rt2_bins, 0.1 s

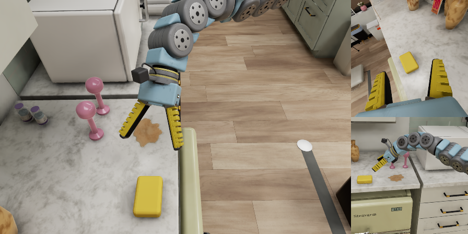R 819 -413 966, 75 -10 -66, -13 -99 0, 92. Base. Camera 1117 -304 1394, -66 -11 -74, -15 99 -2

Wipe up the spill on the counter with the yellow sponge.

0 128 128 128 128 128 128 0 128 128 128
